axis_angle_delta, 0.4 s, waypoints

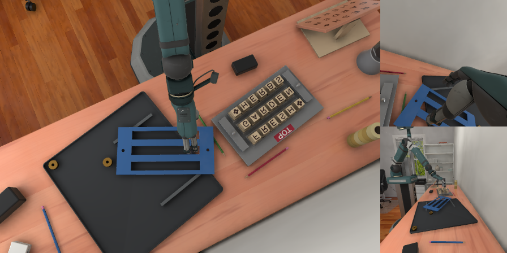R 213 577 920, -14 12 -98, 50 87 3, 82, tips 15 0 125, 21 97 126, 4 97 125. Base. Camera 316 768 1849, -10 -22 -97, -90 44 0

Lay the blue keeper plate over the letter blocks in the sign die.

position: 7.9 -1.5 -7.8; rotation: -0.58 -0.72 0.37 9.2; gripper: 8.1; thumb: 0.0 -0.2 -0.1; index: 0.0 -0.1 -0.1; middle: 0.0 -0.2 0.0
base: 0.0 0.0 0.0
